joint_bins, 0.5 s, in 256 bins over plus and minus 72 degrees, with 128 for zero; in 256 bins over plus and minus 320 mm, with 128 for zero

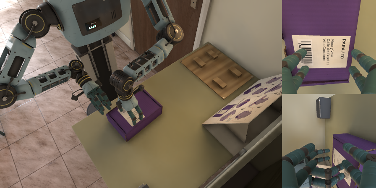R joints 37 61 -115 140 -54 -88 -74, 328 -167 134, 93 7 -35, -35 -4 -94, 50, tips 18 -33 131, 19 33 131, -19 33 131, -19 -33 131. L joints 56 1 -81 85 49 -94 -96, 399 -85 91, 10 1 -100, 99 7 10, 81, tips 18 48 131, 19 -49 132, -19 -48 131, -19 48 131. Torso joints 771. Base. Camera 819 -288 938, -47 30 -83, 59 80 -5

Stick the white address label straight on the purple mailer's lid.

129 149 127 123 112 142 149 114 128 128 128 128 128 128 128 128 128 128 128 128 126 128 127 125 128 130 127 184 128 128 128 128 128 128 128 128 128 128 128 128 128 128 128 128
